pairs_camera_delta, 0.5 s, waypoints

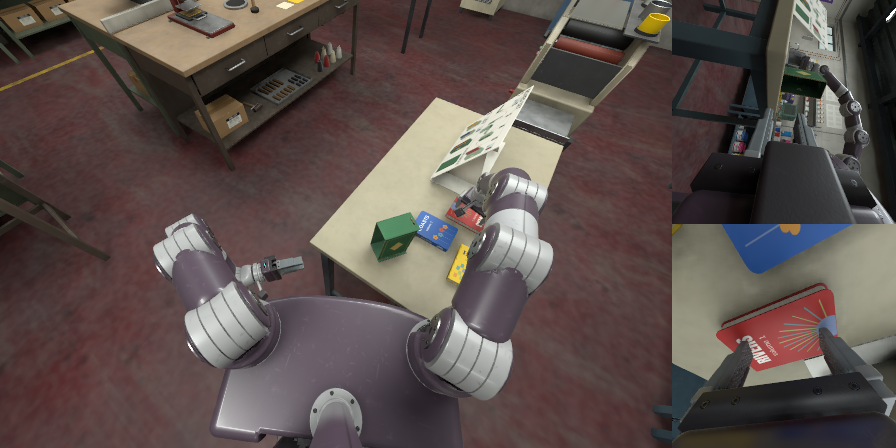R 508 -43 948, 22 33 92, -66 -65 39, 94. L -126 136 870, 97 -21 13, 0 -51 -86, 31. Base. Camera 1627, 0 -51 -86

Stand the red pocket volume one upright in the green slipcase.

R: position x=-84 y=-45 z=+38 rotation rx=+3.5 ry=+0.1 rz=-6.0 grip=+1 | L: position x=+0 y=-1 z=+0 rotation rx=-0.1 ry=-0.2 rz=+0.0 | base forward=+0 left=+0 turn_left=+0.1
